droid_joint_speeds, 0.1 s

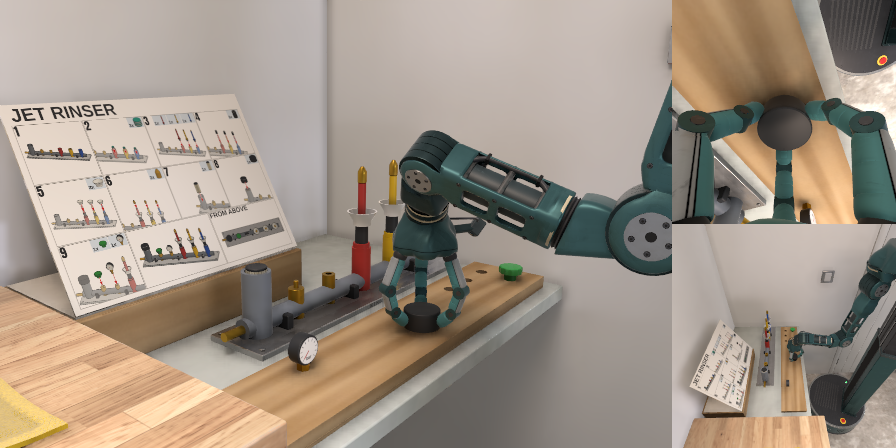R joints -32 4 105 -36 -90 -120, 409 130 26, 0 0 -100, -82 57 0, 47, tips 0 -31 151, 28 16 152, -28 16 152. Torso joints 730. Base. Camera -284 673 382, 84 -48 -25, -50 -87 0

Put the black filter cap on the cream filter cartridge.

[0.00, 0.06, 0.27, -0.01, -0.27, -0.20, 0.78, 0.000, 0.000, 0.000, 0.000, 0.000, 0.010, 0.000, 0.000, 0.000, 0.000, 0.000, 0.000, 0.00]
